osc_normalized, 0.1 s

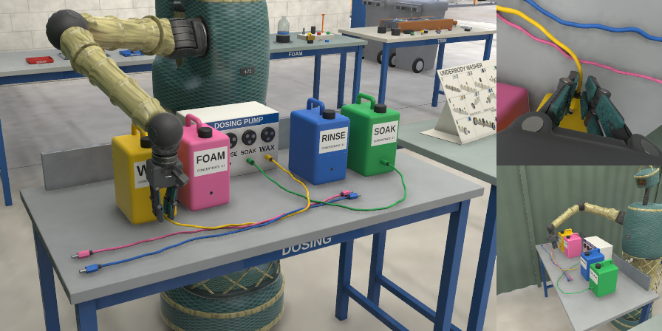R 721 -569 60, -15 0 -99, -4 -100 1, 16. Base. Camera 2030 -1114 719, -80 49 -35, 52 85 1

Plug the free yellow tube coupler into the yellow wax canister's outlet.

[-0.014, 0.001, -0.001, 0.000, 0.000, 0.000, 0.99, 0.000, 0.000, 0.000]
